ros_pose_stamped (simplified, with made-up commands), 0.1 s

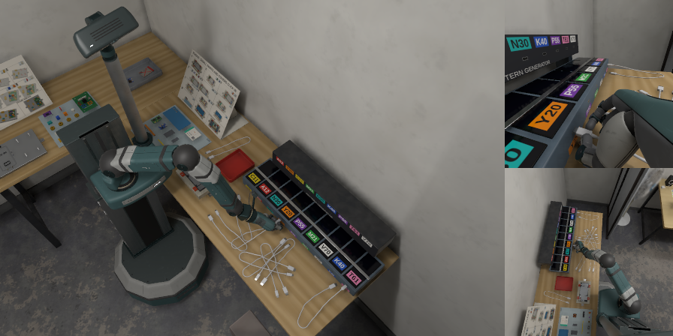R 551 454 29, 3 67 -74, 100 -3 1, 2, tips 17 35 106, 19 58 108, 6 45 63. Base. Camera 1183 -140 1703, -46 34 -82, 63 78 -3
pose: {position: {x: 0.5512, y: 0.4536, z: 0.0293}, orientation: {x: -0.668, y: -0.651, z: -0.263, w: 0.246}}
gripper: {position: 0.0017}
thumb: {thumb_x: 0.0174, thumb_y: 0.0347, thumb_z: 0.1060}
index: {index_x: 0.0192, index_y: 0.0577, index_z: 0.1082}
middle: {middle_x: 0.0060, middle_y: 0.0450, middle_z: 0.0631}
base: {forward: 0.0000, left: 0.0000, turn_left: 0.000}

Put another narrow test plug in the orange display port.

pose: {position: {x: 0.5511, y: 0.4548, z: 0.0301}, orientation: {x: -0.668, y: -0.651, z: -0.263, w: 0.245}}
gripper: {position: 0.0001}
thumb: {thumb_x: 0.0193, thumb_y: 0.0457, thumb_z: 0.1010}
index: {index_x: 0.0202, index_y: 0.0467, index_z: 0.1012}
middle: {middle_x: 0.0060, middle_y: 0.0450, middle_z: 0.0639}
